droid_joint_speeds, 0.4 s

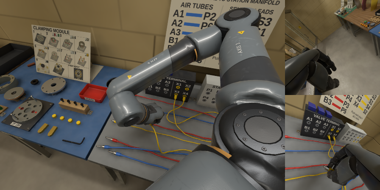R joints 82 74 -93 135 -108 104 -11, 342 -231 129, 8 1 -100, 1 -100 -1, 6, tips 17 37 122, 25 59 124, 6 60 124, -14 43 56. L joints 117 146 -66 109 -94 111 -155, 246 524 509, 0 1 -100, -68 -73 -1, 22, tips 16 -28 124, 25 -66 124, 6 -66 124, -13 -40 66. Torso joints 718. Base. Head -35 48. Camera 115 -44 611, 55 -38 -74, -57 -82 0

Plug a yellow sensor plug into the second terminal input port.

[-0.13, 0.58, -0.02, 0.08, 0.14, -0.06, 0.17, 1.00, -0.005, -0.023, 0.015, 0.000, 0.011, 0.005, 0.000, 0.011, 0.008, 0.000, 0.000, 0.000, 0.00, 0.00, -0.01, 0.00, 0.00, -0.01, 0.00, 0.77, 0.000, 0.000, 0.000, 0.000, 0.000, 0.000, 0.000, 0.000, 0.000, 0.000, 0.000, 0.000, 0.000, 0.000, 0.000, 0.000, 0.00, 0.00]
